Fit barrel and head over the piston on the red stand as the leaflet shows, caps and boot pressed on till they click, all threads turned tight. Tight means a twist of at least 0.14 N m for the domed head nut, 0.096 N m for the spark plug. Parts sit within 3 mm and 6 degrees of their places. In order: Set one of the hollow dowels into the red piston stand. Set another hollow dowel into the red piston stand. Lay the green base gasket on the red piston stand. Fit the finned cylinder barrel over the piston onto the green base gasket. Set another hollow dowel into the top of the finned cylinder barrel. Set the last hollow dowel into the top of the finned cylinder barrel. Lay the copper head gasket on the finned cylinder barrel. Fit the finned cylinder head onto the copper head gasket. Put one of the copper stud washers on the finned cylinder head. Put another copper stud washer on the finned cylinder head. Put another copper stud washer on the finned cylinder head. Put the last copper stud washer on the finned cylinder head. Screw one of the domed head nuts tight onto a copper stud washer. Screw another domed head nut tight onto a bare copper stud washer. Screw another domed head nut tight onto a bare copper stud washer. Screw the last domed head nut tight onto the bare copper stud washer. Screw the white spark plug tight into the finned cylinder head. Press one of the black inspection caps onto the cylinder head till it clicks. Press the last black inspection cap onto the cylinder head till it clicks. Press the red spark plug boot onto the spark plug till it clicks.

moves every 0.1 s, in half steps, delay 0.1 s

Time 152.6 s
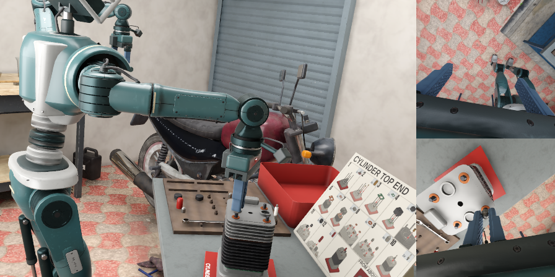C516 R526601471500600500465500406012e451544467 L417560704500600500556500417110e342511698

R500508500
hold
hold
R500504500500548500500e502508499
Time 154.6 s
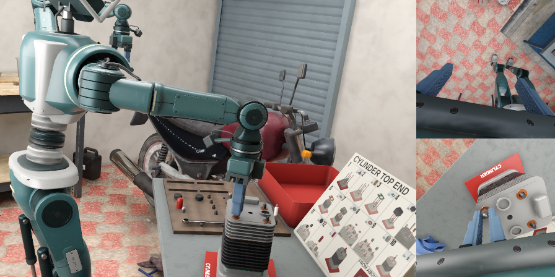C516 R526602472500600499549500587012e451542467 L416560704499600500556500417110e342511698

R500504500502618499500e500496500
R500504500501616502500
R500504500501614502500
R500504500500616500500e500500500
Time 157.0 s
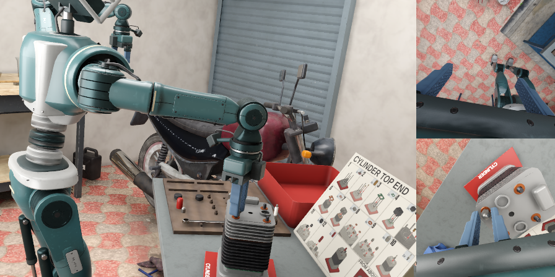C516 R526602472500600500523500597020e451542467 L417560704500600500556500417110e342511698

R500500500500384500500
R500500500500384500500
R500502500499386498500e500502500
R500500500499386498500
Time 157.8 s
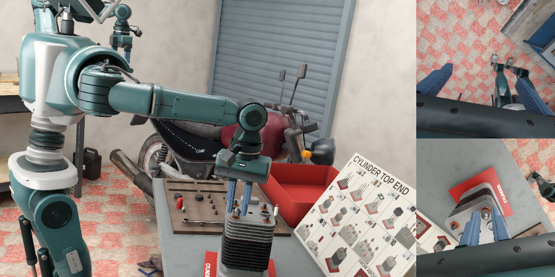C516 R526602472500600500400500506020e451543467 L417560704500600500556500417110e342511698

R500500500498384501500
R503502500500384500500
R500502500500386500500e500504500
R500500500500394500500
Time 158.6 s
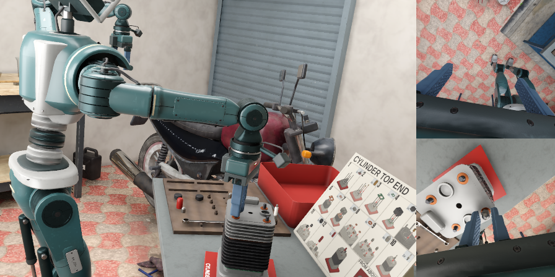C516 R526602472500600500466500406020e451545467 L417560704500600500556500417110e342510698

R500500500500506500480
R500500500500516500500
R500500500500554500500
R500500500500594500500e500500500
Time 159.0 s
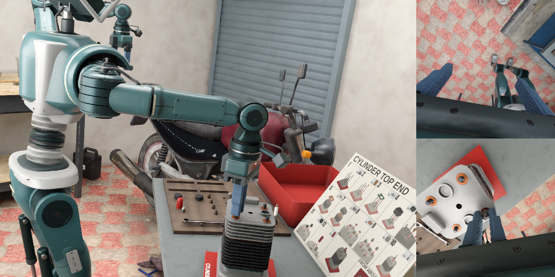C516 R526602472500600500456500410013e451544467 L417560704500600500556500417110e342510698

R500500500500610500500
R500500500500612500500e497502500
R500500500500614500500
R500500500500614500500
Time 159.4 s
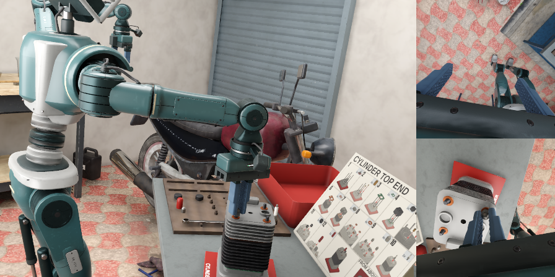C516 R526603472500600500404500471012e451544467 L417560704500600500556500417110e342511698

R500500500500616500500e497500500
R500500500502616499500
R500500500500614500500
R500500500500616500500e500500500
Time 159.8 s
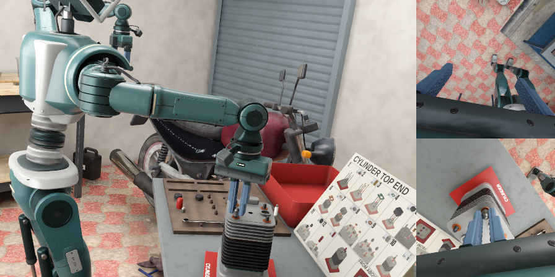C516 R526603472500600500416500554012e451543467 L417560704500600500556500417110e342510698

R500500500500616500500
R500500500500614500500
R500500500500614500500e500498500
R500498500500614500500
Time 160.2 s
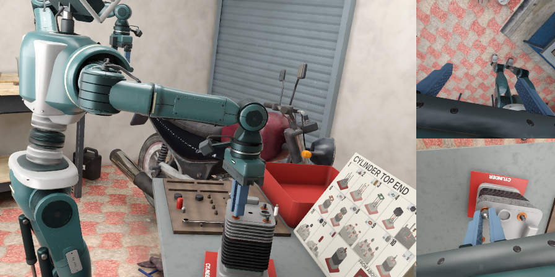C516 R526603472500600500487500599012e451543467 L417560704500600500556500417110e342511698

R500498500500614500500
R500498500500616500500e500500500
R500498500500616500500
R500498500500614500500
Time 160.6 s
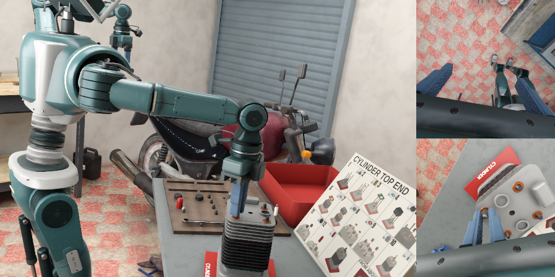C516 R526603472500600500568500574012e451542467 L417560704499600500556500417110e342511698

R500498500500614500500
R500498500500616500500e500500500
R500498500500614500500
R500498500500616500500
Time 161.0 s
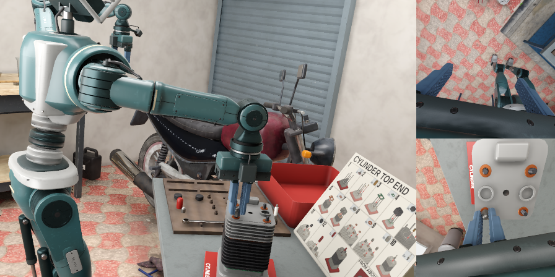C516 R526603472500600500600500507012e451541467 L417560704499600500556500417110e342511698

R500498500500614500500e500500500
R500498500500606500500
R500498500500568500500
hold
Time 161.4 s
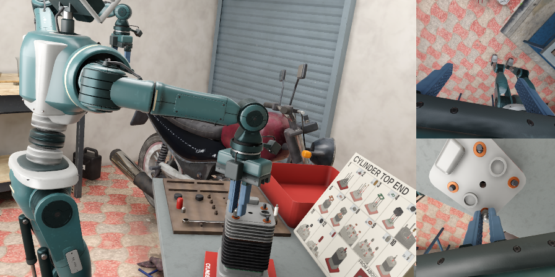C516 R526603472500600500567500426012e451541467 L417560704499600500556500417110e342511698

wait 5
R499496498
hold
hold
R500496500499452498510
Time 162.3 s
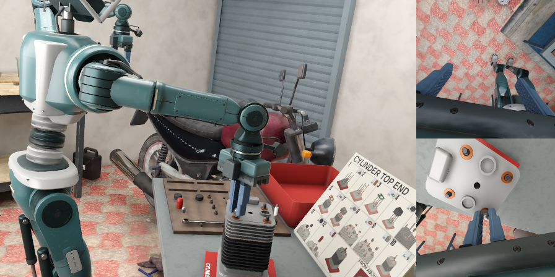C516 R526603472499600500564500423012e451541467 L417560704499600500556500417110e342511698

R500496500499404498508
R498500501500388500500e499510498
R500502500500386500500
R500502500500382500500
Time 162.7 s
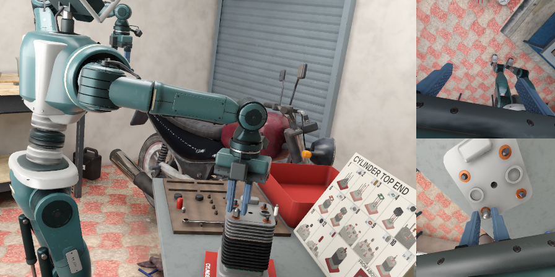C516 R526602472500600500600500491020e451542467 L417560704500600500556500417110e342510698

R499500498498382501500
R500500500498386501500e500506500
R500500500500386500500
R500500500500384500500
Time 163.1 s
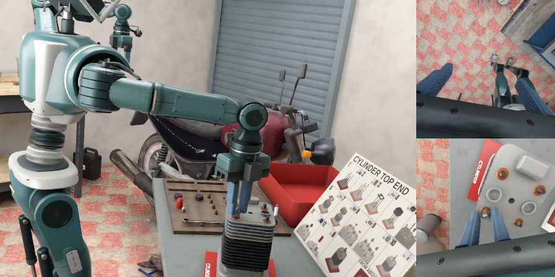C516 R526602472500600500578500562020e451542467 L417560704499600500556500417110e342511698

R499500498500384500500e499508498
R500500500500384500500
R501500502500384500500
R500500500500384500500e500504500
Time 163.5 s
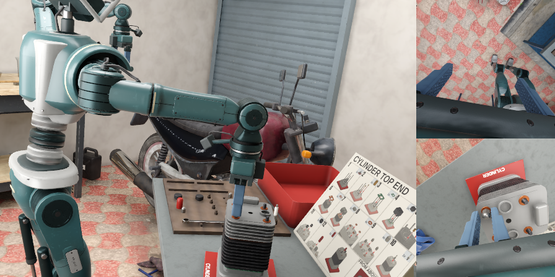C516 R526602471500600500491500600020e451543467 L417560704500600500556500417110e342510698

R500500500500384500500
R500500500500386500500
R500500500500386500500e497502500
R500500500500384500500
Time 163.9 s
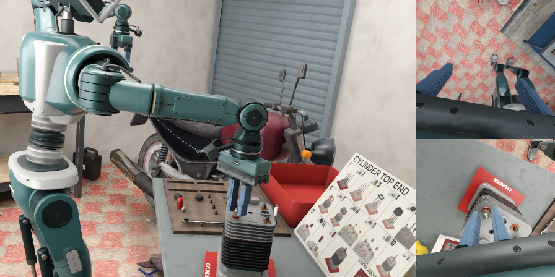C516 R526602471500600500418500557020e451543467 L417560704500600500556500417110e342511698

R500500500500384500500e497504500
R500500500500386500500
R500500500500386500500e497504500
R500500500500384500500
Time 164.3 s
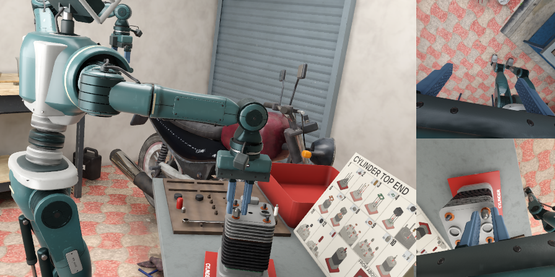C516 R526602471500600500403500474020e451544467 L417560704500600500556500417110e342511698

R500500500500384500500
R501500502500384500500e502508499
R501500502500394500500
R502500499500434500500
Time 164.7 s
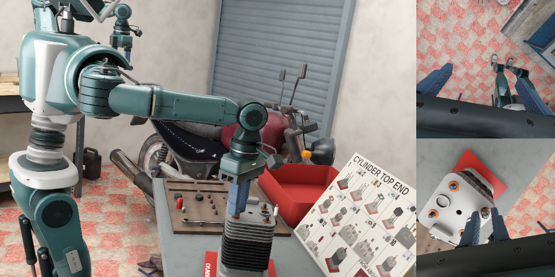C516 R526602472500600500456500410020e451545466 L417560704500600500556500417110e342510698

R499502498500476500500
hold
hold
hold
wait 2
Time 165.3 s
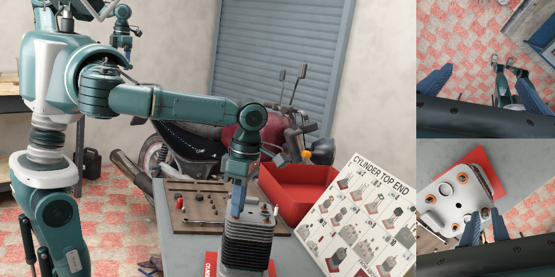C516 R526602471500600500466500406020e451545466 L417560704500600500556500417110e342510698

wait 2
R501502502500504500480
R501502502500516500500
R500502500500554500500
R500500500500592500500e500502500
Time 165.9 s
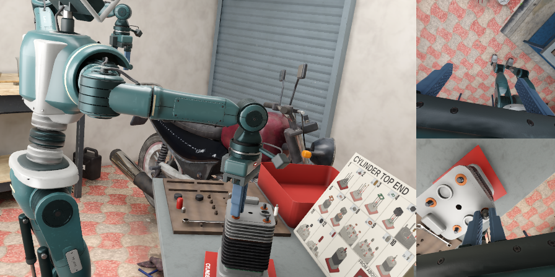C516 R526603472500600500448500414013e451544466 L417560704500600500556500417110e342510698

R500500500500610500500
R500500500500614500500
R500500500500616500500e500500500
R500500500500616500500
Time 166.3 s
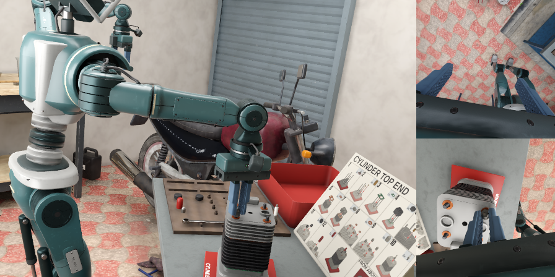C516 R526603472500600500402500483012e451544467 L417560704500600500556500417110e342511698

R500500500500614500500
R500500500502614499500e500498500
R500500500502612499500
R500500500500614500500
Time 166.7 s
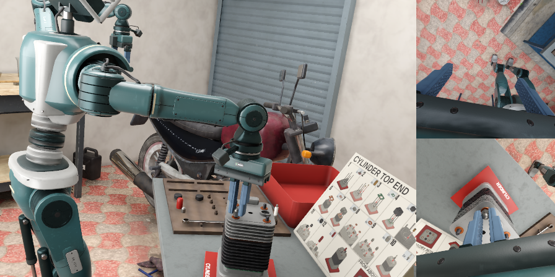C516 R526603472500600500416500555012e451544467 L417560704499600500556500417110e342511698

R500500500500616500500e500498500
R500500500500614500500
R500500500500614500500
R500500500500616500500e500500500
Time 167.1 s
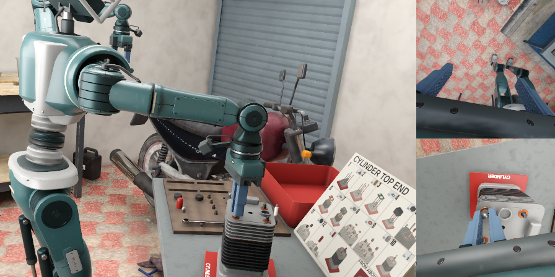C516 R526603472500600500487500599012e451543467 L417560704500600500556500417110e342511698

R500500500500614500500
R500500500502614499500
R500500500502614499500e500498500
R500500500500616500500
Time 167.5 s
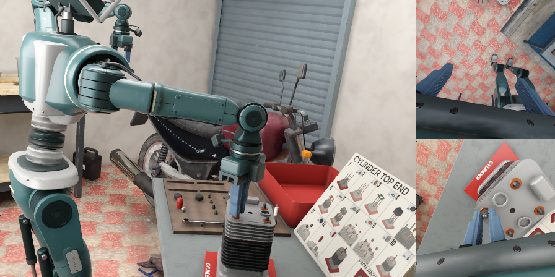C516 R526603472500600500575500566012e451542467 L417560704500600500556500417110e342511698

R500500500500614500500
R500500500500614500500e500500500
R500500500500616500500
R500500500502614499500
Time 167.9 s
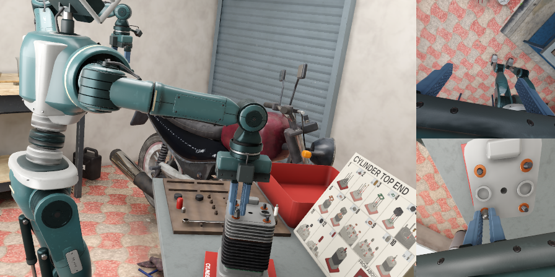C516 R526603472500600499599500485012e451541467 L417560704500600500556500417110e342511698

R500500500502614499500e500498500
R500500500501606502500
R500500500501566502500
R500500500500524500500
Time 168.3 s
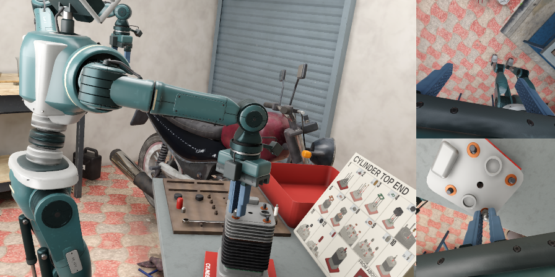C516 R526603472500600500565500424012e451540467 L417560704500600500556500417110e342511698

hold
hold
R500500500500452500510
R500500500500404500508e499510498
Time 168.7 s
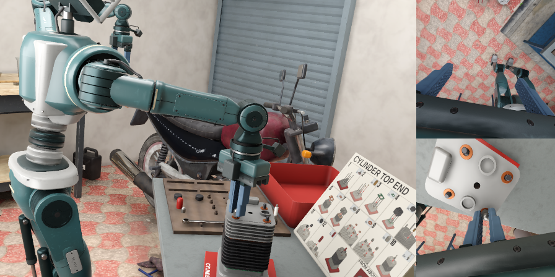C516 R526603472500600500574500433015e451540467 L417560704499600500556500417110e342511698

R500500500500386500500
R500500500500384500500
R500500500500384500500
R500500500500386500500e497504500
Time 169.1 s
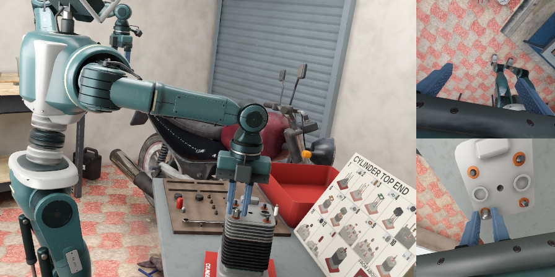C516 R526603472500600500599500513020e451541467 L417560704500600500556500417110e342511698

R500500500499384498500
R500500500499384498500e496510498
R499500498500384500500
R500500500500384500500
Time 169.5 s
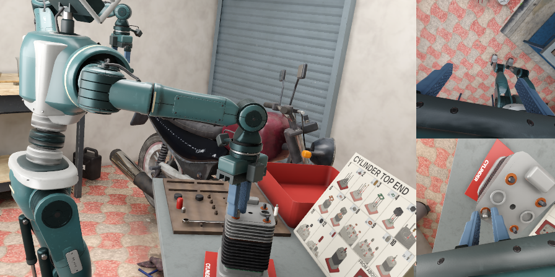C516 R526603472500600500554500584020e451543467 L417560704500600500556500417110e342511698

R500500500500384500500
R500500500500384500500e500504500
R502500499500386500500
R502500499499384498500e502510499
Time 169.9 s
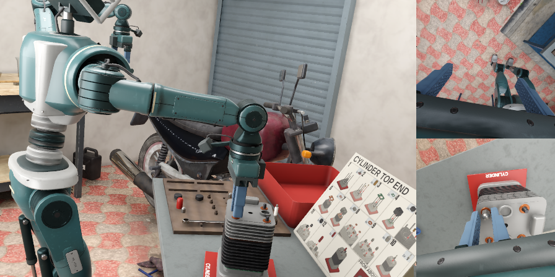C516 R526603471500600500470500595020e451543467 L417560704499600500556500417110e342511698

R500500500499384498500
R498500501500384500500
R500500500498384501500e500504500
R500500500498384501500
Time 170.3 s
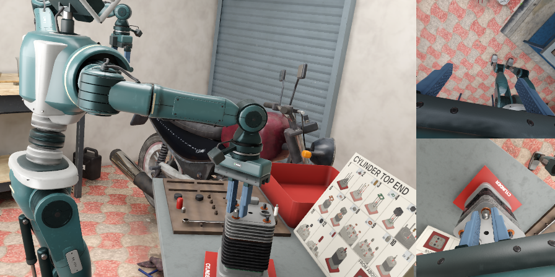C516 R526603471500600500408500538020e451544467 L417560704500600500556500417110e342511698

R500500500500384500500
R500500500500384500500e500502500
R500500500500386500500
R500500500500386500500e500504500
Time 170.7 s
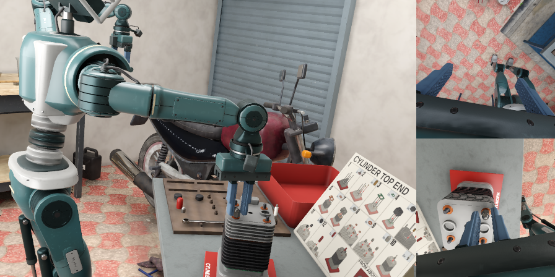C516 R526603472500600500412500453020e451544467 L417560704499600500556500417110e342511698

R500500500500386500500
R500500500500394500500
R500500500500432500500e502506499
hold
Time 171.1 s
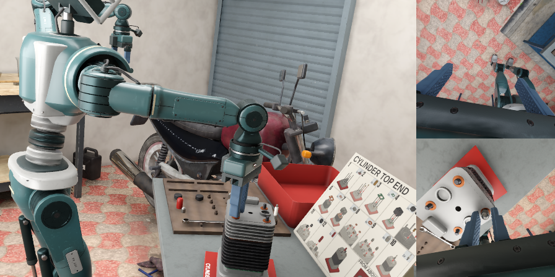C516 R526603471500600500464500407020e451545466 L417560704500600500556500417110e342510698

hold
hold
R500500500500504500480
R500500500500514500500
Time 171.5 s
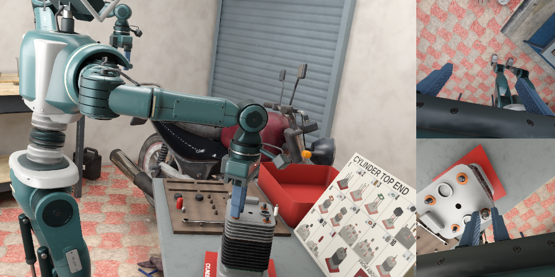C516 R526603471500600500464500407015e451545466 L417560704499600500556500417110e342510698

R500500500500554500500
R500500500500594500500
R500500500500610500500e500502500
R500500500500614500500
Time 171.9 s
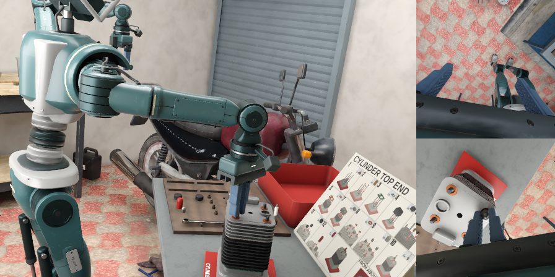C516 R526603472500600500418500442012e451545466 L417560704500600500556500417110e342510698

R500500500500614500500
R500500500500614500500e500498500
R500500500500616500500
R500500500500614500500
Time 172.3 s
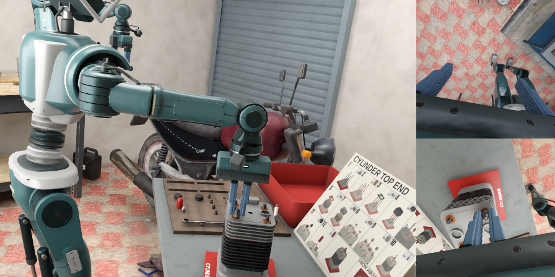C516 R526603472500600500403500525012e451544467 L417560704499600500556500417110e342511698

R500500500500614500500e500500500
R500500500500614500500
R500500500502614499500
R500500500502614499500e500498500
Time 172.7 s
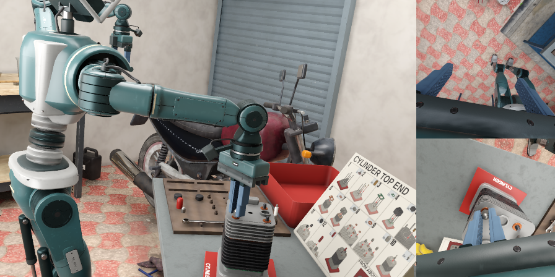C516 R526603472500600500456500590012e451543467 L417560704500600500556500417110e342511698

R500500500500616500500
R500500500500616500500
R500500500500614500500e500498500
R500500500500614500500
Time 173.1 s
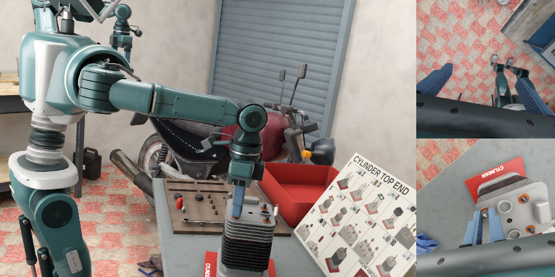C516 R526603472500600500541500591012e451542467 L417560704500600500556500417110e342510698

R500500500500614500500
R500500500502614499500e500500500
R500500500502616499500
R502500499500614500500
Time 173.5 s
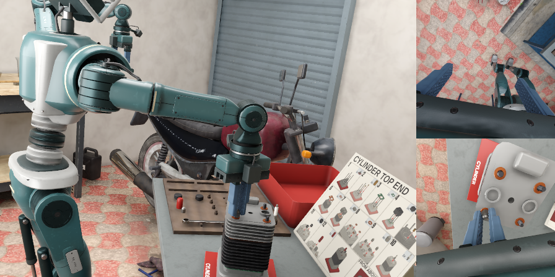C516 R526603472500600500596500528012e451542467 L417560704499600500556500417110e342511698

R502500499500614500500e503500500
R502500499500614500500
R500500500502614499500
R500500500502608499500e500498500
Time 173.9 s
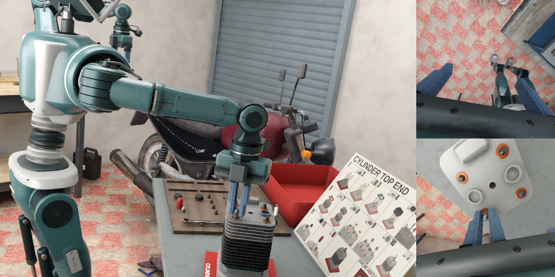C516 R526603472500600500584500446012e451541467 L417560704500600500556500417110e342511698

R500500500500568500500
R500500500500524500500
hold
hold
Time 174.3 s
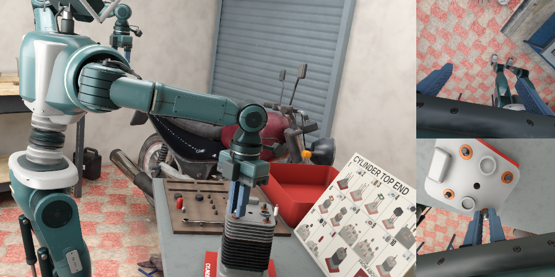C516 R526603472500600500564500423012e451541467 L417560704500600500556500417110e342511698

R500500500500452500510
R500500500500404500508
R500500500500386500500e502508499
R500500500500386500500
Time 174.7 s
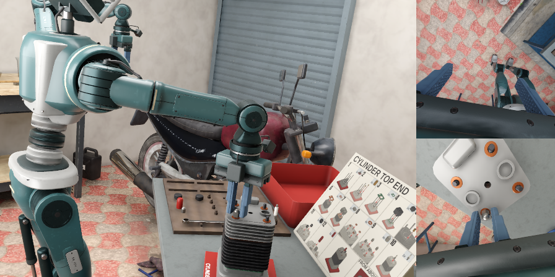C516 R526603472500600500595500470020e451541467 L417560704500600500556500417110e342510698

R500500500500384500500
R499500498498384501500e500504500
R500500500497386500500
R500500500500384500500
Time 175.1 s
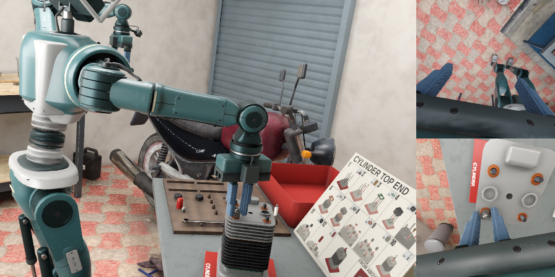C516 R526603472500600500584500554020e451542467 L417560704499600500556500417110e342511698

R500500500500384500500e500504500
R500500500500384500500
R500498500500386500500e499510498
R500500500500386500500
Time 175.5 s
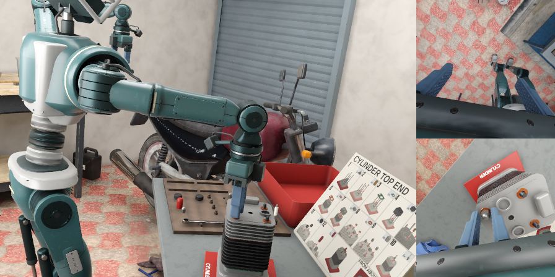C516 R526603472500600500524500597020e451543467 L417560704500600500556500417110e342511698

R500502500500384500500
R500500500500384500500
R500498500500384500500e497504500
R500500500500384500500
